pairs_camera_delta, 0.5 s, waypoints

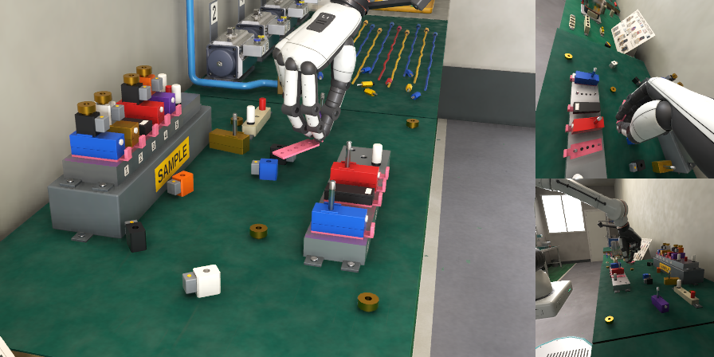R 83 -83 1138, 0 91 42, -76 27 -59, 0, tips 22 56 175, 34 76 177, 9 75 177, -14 61 79, -31 60 72. Base. Camera 517, 2 -91 -41

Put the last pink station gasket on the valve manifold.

position x=+9 y=+21 z=-57 rotation rx=-0.2 ry=+21.9 rz=+10.5 thumb thumb_x=+1 thumb_y=+13 thumb_z=-4 index index_x=-1 index_y=-6 index_z=-2 middle middle_x=-1 middle_y=-7 middle_z=-4 ring ring_x=+0 ring_y=+1 ring_z=+0 little little_x=+1 little_y=-1 little_z=+1 | base forward=+0 left=+0 turn_left=+0.0
